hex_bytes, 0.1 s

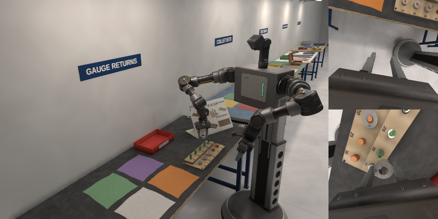R 261 869 1720, 0 100 0, -99 0 -14, 50. L 399 772 1231, -26 94 21, 63 0 78, 42. Base. Camera 985, -2 34 94, 100 5 0

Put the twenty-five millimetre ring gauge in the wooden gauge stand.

8CC78380B8037F37489E38008008008008008009DB800800800
